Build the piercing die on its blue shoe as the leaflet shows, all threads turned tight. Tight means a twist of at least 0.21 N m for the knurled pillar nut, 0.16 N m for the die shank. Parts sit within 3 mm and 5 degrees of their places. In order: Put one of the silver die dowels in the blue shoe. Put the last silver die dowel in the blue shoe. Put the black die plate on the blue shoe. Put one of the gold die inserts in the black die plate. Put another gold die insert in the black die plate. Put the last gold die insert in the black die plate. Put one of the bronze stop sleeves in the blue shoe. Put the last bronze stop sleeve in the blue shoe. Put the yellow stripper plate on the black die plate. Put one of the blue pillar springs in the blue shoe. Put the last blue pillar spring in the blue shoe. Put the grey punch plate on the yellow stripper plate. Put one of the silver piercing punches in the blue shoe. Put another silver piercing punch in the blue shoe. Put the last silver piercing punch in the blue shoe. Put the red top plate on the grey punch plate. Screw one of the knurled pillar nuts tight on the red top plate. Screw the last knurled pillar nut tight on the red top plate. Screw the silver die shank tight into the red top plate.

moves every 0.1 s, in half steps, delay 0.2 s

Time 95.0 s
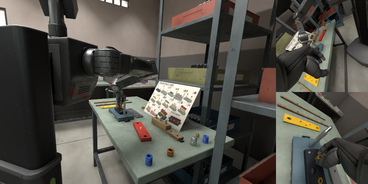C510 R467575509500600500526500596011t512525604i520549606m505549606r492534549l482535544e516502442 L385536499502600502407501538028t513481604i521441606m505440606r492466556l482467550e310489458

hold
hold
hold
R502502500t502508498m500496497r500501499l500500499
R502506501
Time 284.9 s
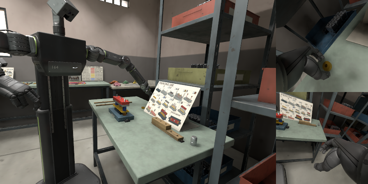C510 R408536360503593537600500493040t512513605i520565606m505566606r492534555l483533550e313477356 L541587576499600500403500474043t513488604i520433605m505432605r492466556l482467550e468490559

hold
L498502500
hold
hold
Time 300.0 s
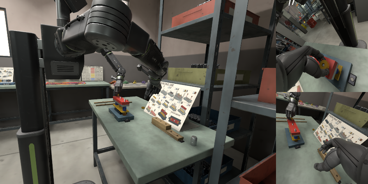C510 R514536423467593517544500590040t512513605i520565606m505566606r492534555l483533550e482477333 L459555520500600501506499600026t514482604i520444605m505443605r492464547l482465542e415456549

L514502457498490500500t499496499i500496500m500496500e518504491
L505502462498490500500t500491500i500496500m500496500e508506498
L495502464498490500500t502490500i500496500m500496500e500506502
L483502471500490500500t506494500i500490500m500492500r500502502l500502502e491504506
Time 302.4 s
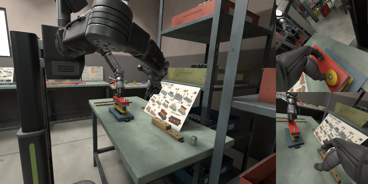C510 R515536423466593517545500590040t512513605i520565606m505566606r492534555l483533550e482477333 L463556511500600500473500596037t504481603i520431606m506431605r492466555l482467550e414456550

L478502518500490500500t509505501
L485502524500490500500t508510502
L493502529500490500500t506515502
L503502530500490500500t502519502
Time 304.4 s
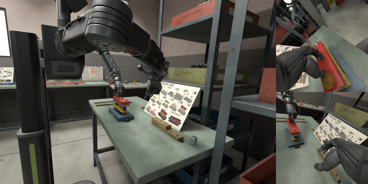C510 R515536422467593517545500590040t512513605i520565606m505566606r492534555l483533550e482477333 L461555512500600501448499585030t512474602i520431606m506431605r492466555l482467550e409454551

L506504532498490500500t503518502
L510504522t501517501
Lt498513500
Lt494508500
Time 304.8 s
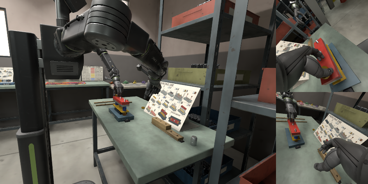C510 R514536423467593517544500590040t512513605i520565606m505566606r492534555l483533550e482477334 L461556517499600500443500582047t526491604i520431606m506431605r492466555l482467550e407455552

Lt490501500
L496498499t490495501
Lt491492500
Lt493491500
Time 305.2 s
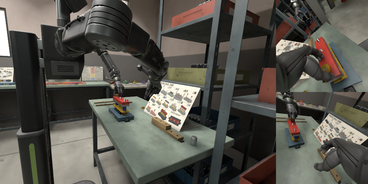C510 R514536423467593517544500590040t512513605i520565606m505566606r492534555l483533550e482477333 L461556517499600500443500582054t519498604i520431606m506431605r492466555l482467550e407455552

Lt493491500
Lt493490500
Lt493489499
Lt494488499
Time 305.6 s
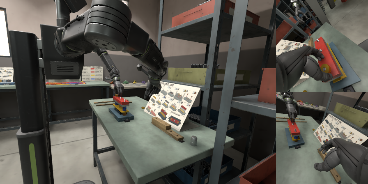C510 R514536423467593517544500590040t512513605i520565606m505566606r492534555l483533550e482477333 L461556517499600500442500582052t514495605i520431606m506431605r492466555l482467550e407455552

L503498497t495487499
L510498498501500498500t497487499
L518498498t498486499
L525498494t500485499
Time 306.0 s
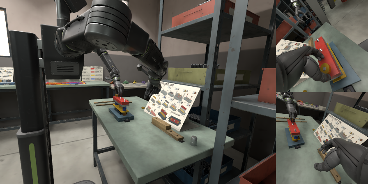C510 R514536424467593517544500590040t512513605i520565606m505566606r492534555l483533550e482477333 L461556518500600500442500582051t509494604i520431606m506431605r492466555l482467550e407455552

L525498485t502485499
L517498477t505486499
L507498471t507489500
L497498470t508493500
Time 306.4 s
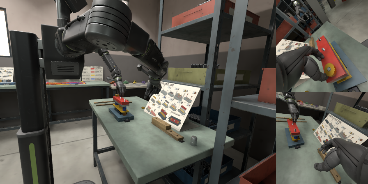C510 R515536423467593517544500590040t512513605i520565606m505566606r492534555l483533550e482477333 L466556517500600500442500582042t506486603i520431606m506431605r492466555l482467550e410455551

L487500472t508497500
L479500481t509501501
L472502488t508505501
L469502500t507509502
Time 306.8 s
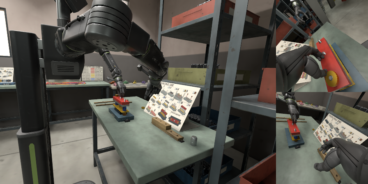C510 R515536423467593517544500590040t512513605i520565606m505566606r492534555l483533550e482477333 L466556512500600501443500582034t511477603i520431606m506431605r492466555l482467550e411454550

L469502510t505512502
L476502518t503515502
L484502527t500516501
L495502530t496517500
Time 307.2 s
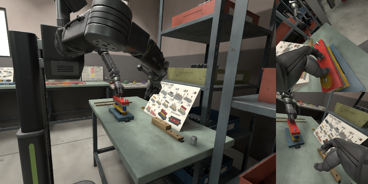C510 R515536423467593517544500590040t512513605i520565606m505566606r492534555l483533550e482477333 L461556512500600500442500582036t520480604i520431606m506431605r492466555l482467550e408454552

L505502530t494514500
L516502523500500500500t493510499
L524500513t492505500
L525498500t492500499
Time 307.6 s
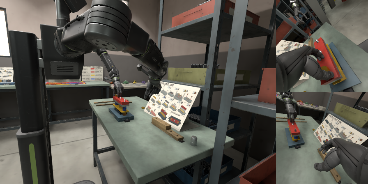C510 R514536423467593517544500590040t512513605i520565606m505566606r492534555l483533550e482477333 L461557517500600500442500581054t519498604i520431606m506431605r492466555l482467550e407455552

L522498490t493495500
L516498482t494492500
L510498475t496490500
L499498471t500488500
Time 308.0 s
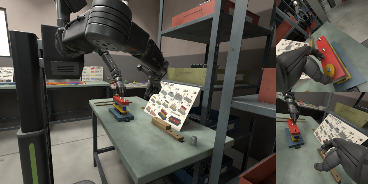C510 R514536423467593517544500590040t512513605i520565606m505566606r492534555l483533550e482477333 L466557517500600500442500582057t509501604i520431606m506431605r492466555l482467550e410455551

L489498472t504488500
L480498476500498500500t509488501
L470500481t512490501
L465500492t514494502
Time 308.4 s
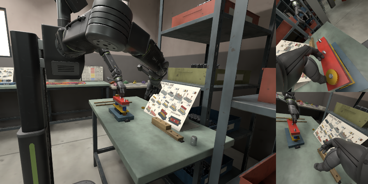C510 R515536423466593517544500590040t512513605i520565606m505566606r492534555l483533550e482477333 L466556513501600501443500582046t500489602i520431606m506431605r492466555l482467550e412455550

L464500503t514501502
L474488511t513508502
L484478516t510513502
L487480538t506515502
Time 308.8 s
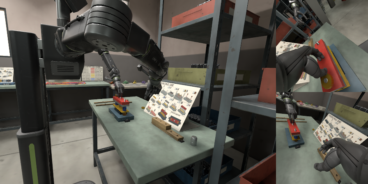C510 R514536423467593517544500590040t512513605i520565606m505566606r492534555l483533550e482477333 L462556512501600501442500582033t515476603i520431605m506431605r492466555l482467550e409453551

L483490558t501514501e460502514
L486510551t498511500
L491524529t493503500
L496522509t493498500
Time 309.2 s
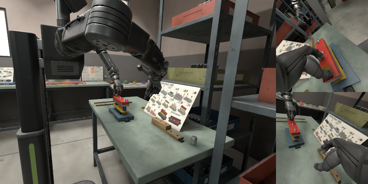C510 R515536423466593517544500590040t512513605i520565606m505566606r492534555l483533550e482477333 L459554519501600500442500581049t520492605i520431605m506431605r492466555l482467550e403453553

L498512500t494496500
Lt497497500
L498500499
hold
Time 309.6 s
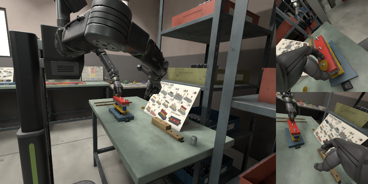C510 R515536423467593517544500590040t512513605i520565606m505566606r492534555l483533550e482477333 L459557521500600500442500581047t513491605i520431605m506431605r492466555l482467550e403455554

hold
L516498488
L532496478
L537496474
L532496478500500500500
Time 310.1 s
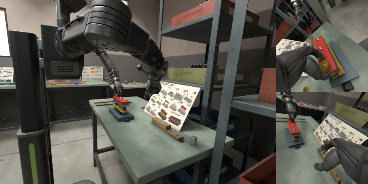C510 R514536423467593517544500590040t512513605i520565606m505566606r492534555l483533550e482477333 L461557519500600500442500581047t513491605i520431605m506431605r492466555l482467550e406455553

L523496476t499492500
L514496472t499488500
L502496468t500484500
L492496467t503481500
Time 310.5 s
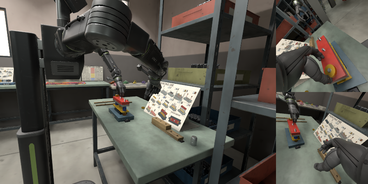C510 R514536424467593516544500590040t512513605i520565606m505566606r492534555l483533550e482477333 L466557516500600500442500581059t510502604i520431605m506431605r492466555l482467550e410455551

L484496467t507478500
L476496471t512476500
L472496478t516474500
L472496486499500502500t520472500
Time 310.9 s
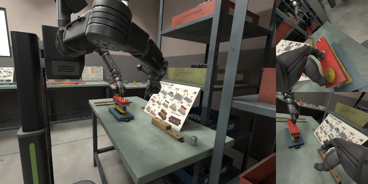C510 R514536424467593516544500590040t512513605i520565606m505566606r492534555l483533550e482477333 L464557514501600500442500581057t498501602i520431605m506431605r492466555l482467550e410454551

L474496494t525471499
L477494500t528471498
L481480499t530472498
L483468496t531474497
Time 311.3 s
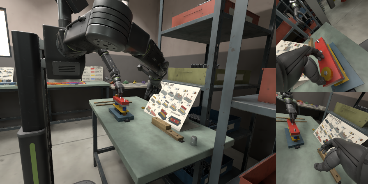C510 R515536424466593517545500590040t512513605i520565606m505566606r492534555l483533550e481478333 L462557516500600500443500582050t496494602i520431605m506431605r492466555l482467550e407454552

L482470509t531475496
L479484522t529474495
L490508525t512487497
L497526519t492513504
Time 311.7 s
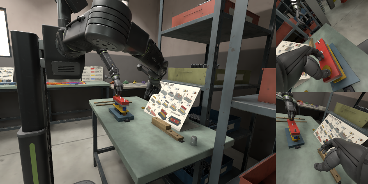C510 R514536423467593517544500590040t512513605i520565606m505566606r492534555l483533550e481477333 L459553518500600500443500582028t526472600i520431605m506431605r492466555l482467550e404451552

L500528510t485520506
Lt486518504
Lt489511501
Lt496505500
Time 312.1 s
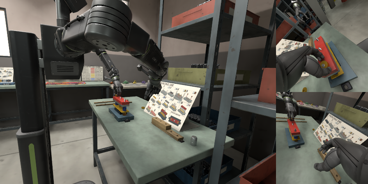C510 R515536423466593517544500590040t512513605i520565606m505566606r492534555l483533550e482477333 L459557520499600500442500582042t517486605i520431605m506431605r492466555l482467550e404455553

Lt499501500
L498498500
Lt500497500i500501500
L501498504501500498500t500493500i500503500m500503500r500500499l500500499
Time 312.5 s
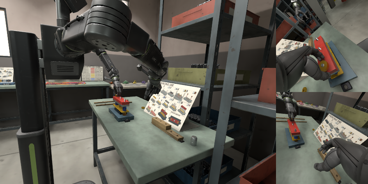C510 R514536423467593517544500590040t512513605i520565606m505566606r492534555l483533550e482477333 L459556520499600500442500581046t513490605i520431605m506431605r492466555l482467550e404455553

L500498502501478498500t500499500i500501500m500500501r500500501l500501500
L500496500501436498500t500495500i500503500m500503500r500500499l500500499
L498498499500400500500t500501500i500501500m500501500r500500501l500500501
L496498499500380500500t500501500
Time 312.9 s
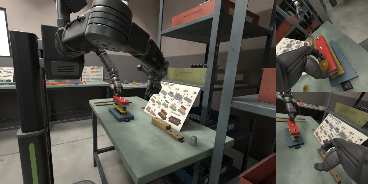C510 R515536423466593517544500590040t512513605i520565606m505566606r492534555l483533550e482477333 L460556521500600500432500573041t513486605i520433606m506432605r492466555l482468550e402454554

L496498501500374500500e491512506
L496500501502372500500
L498500500502372500500
L496500501502372500500e560532491
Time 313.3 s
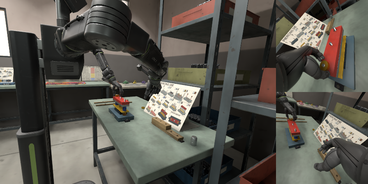C510 R514536423467593517544500590040t512513605i520565606m505566606r492534555l483533550e482477333 L460556521500600500400500509041t513487605i520434606m506434605r492466556l482467550e400455555

L496498499502394500500e573516480
L496498499502434500500
hold
L498500499
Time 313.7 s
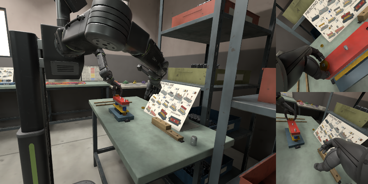C510 R515536423467593517544500590040t512513605i520565606m505566606r492534555l483533550e482477333 L459556521500600501414500449041t513487605i520434606m506434605r492466556l482467550e409459553

hold
hold
Lt500497500i500503500m500503500
Lt500495500i500505500m500505500
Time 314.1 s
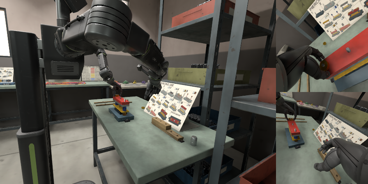C510 R514536423467593517544500590040t512513605i520565606m505566606r492534555l483533550e482477333 L459556521500600501416500445041t513487605i520434606m506434605r492466556l482467550e410459552

Li500506500
Lt500495500i500506500m500505500
Lt500495500i500506500m500505500
Lt500501500i500506500m500505500
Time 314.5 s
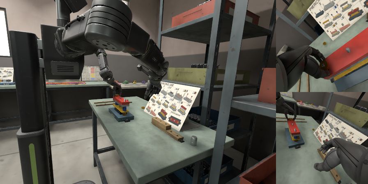C510 R515536423467593517544500590040t512513605i520565606m505566606r492534555l483533550e482477333 L459556521499600501416500446031t513483605i520440606m505439605r492466556l482467550e410459552

Lt500501500i500506500m500505500
Lt500493498i499504499m500502499
Lt501479495i499508498m499506498r500500498l500500498
Lt503469489i498512495m499511495l501500498
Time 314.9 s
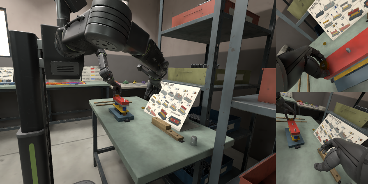C510 R515536423467593517544500590040t512513605i520565606m505566606r492534555l483533550e482477333 L459556521500600501416500446027t513483605i520444606m506443605r492466556l482467550e410459552

L498498500500504500500t504467488i498515495m499513495r500500497
L498498500500526500500i497516494m500514494l501499498
L499498502500552500500r500500498e467482508
L498498500500570500500r500500498l500500498
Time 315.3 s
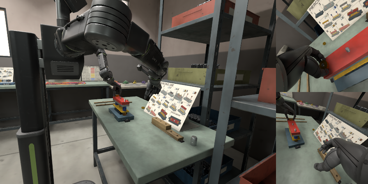C510 R514536423467593517544500590040t512513605i520565606m505566606r492534555l483533550e482477333 L459556521499600501414500449024t513480604i520444605m504443605r492466553l483467548e409459553

L498498500500578498500t502468487r500500498l500500498
L498498500500580498500
L498498499500580500500t498468487m500512495r500500498l500500498
L498498499500580500500
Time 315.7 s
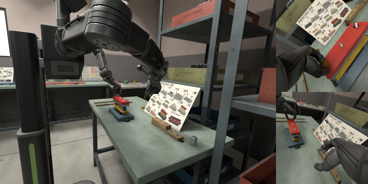C510 R514536423467593517544500590040t512513605i520565606m505566606r492534555l483533550e482477333 L459556521500600501401500490023t517480605i519444605m505444604r492466551l482466546e402456554

L498498499500578500500
L498498499498578500500t494469487i499517494r500499498l500499498
L498498500498576500500
L496498501500564500500t490469487
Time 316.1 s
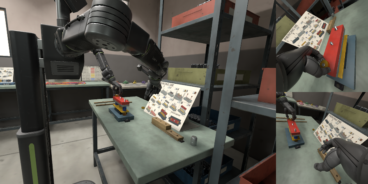C510 R515536423467593517544500590040t512513605i520565606m505566606r492534555l483533550e482477333 L459556521500600501406500535022t520479604i518443605m504445604r492466549l482466544e400454554

L496498501500546500500
L496498499500534500500t487470488i500518494r499499499l500499500
L498498499500492500500
Lt485470488i500519494
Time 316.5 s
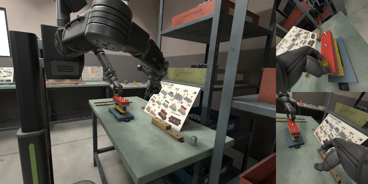C510 R515536423467593517544500590040t512513605i520565606m505566606r492534555l483533550e482477333 L459556521501600501422500562022t522478604i518443605m504445604r492465548l482465543e400454554

Lt485471487i498517494
Li497515495m501513495
hold
L500500500
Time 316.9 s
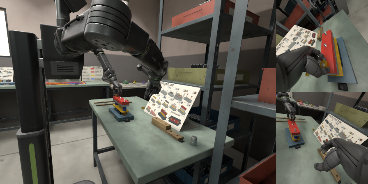C510 R514536423467593517544500590040t512513605i520565606m505566606r492534555l483533550e482477333 L459556520500600501417500556022t517479604i521445605m504443605r491464547l482465543e400454554

hold
hold
Lt489470487
Lt496478493i499510497m500510496
Lt497494498i500503499m500503499
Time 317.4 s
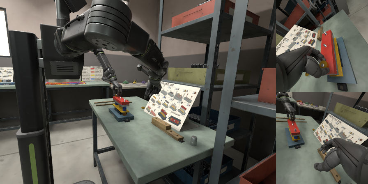C510 R514536423467593517544500590040t512513605i520565606m505566606r492534555l483533550e482477333 L459556520500600501417500556022t516479604i520445605m505443605r491464547l482465543e400454554

Lt500501500i500499500m500499500
Lt499501500i499498500
L499500502t498501500i499498500m500498500
Lt498502500i500498500m500497500
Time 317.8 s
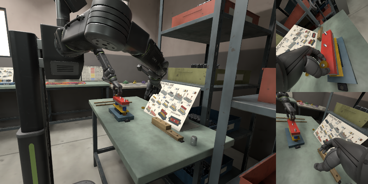C510 R515536423467593517544500590040t512513605i520565606m505566606r492534555l483533550e482477333 L459556520500600501417500556025t518481604i521444605m504442605r491464547l482465543e400454554

Lt498505500i500493500m500493500r500500501l500500501
Lt496509499i499489499m500491500l500502502
Lt497507500i499491500m501494500r500502505l501502505
Lt497503500i499496500r500501503l500501503
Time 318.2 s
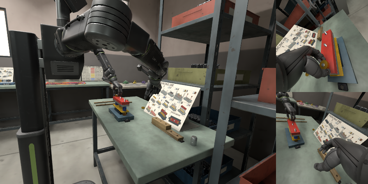C510 R515536423467593517544500590040t512513605i520565606m505566606r492534555l483533550e482477333 L459556521500600501417500556034t516484605i521439605m505438605r491464548l482465543e400454554

Ll500500502
Li500501500r500500502l500500501
hold
Ll500500501
L498496500r500500502l500500501
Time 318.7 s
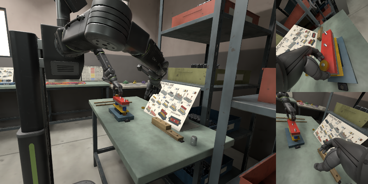C510 R515536423467593517544500590040t512513605i520565606m505566606r492534555l483533550e482477333 L459556520500600501417500556044t513489604i520433605m505433605r491466553l482467548e400454554

L498488500l500500501
L499480502r500500502l501500501
L498472500l501500501
L500468500
L500470500
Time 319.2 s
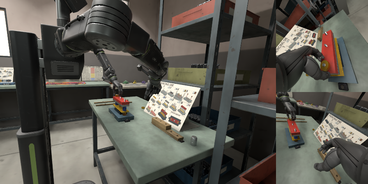C510 R515536423467593517544500590040t512513605i520565606m505566606r492534555l483533550e482477333 L459554521500600501417500556044t512489604i520433605m505433605r491466554l482467549e399451554

L498476500l500501501
hold
hold
L498496500
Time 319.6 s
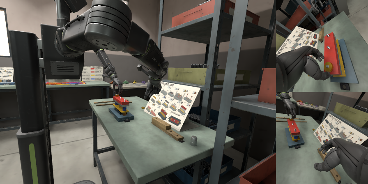C510 R515536423467593517544500590040t512513605i520565606m505566606r492534555l483533550e482477333 L459550521501600501417500556044t512489604i520433605m505433605r491466555l482467550e399447552

hold
hold
hold
L499498504501498498500
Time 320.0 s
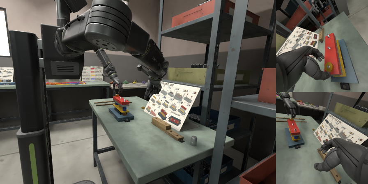C510 R515536423467593517544500590040t512513605i520565606m505566606r492534555l483533550e482477333 L459549521500600501417500556044t512489604i520433605m505433605r491466555l482468550e399447552

L504490524504490493500
L513474559509478485500
L515454601516460475500
L511438644522444466500e392504513
L496426674525428461500e363522514
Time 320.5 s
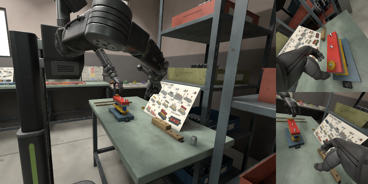C510 R515536423466593517544500590040t512513605i520565606m505566606r492534555l483533550e482477333 L461547527505600504413503549044t512489604i520433605m506433605r491466555l482468550e392446553

L472426693524416463500e348548511
L446440689519410468500e347576505
L425470663509408479500e354606499
L422506618495414489500e377640496
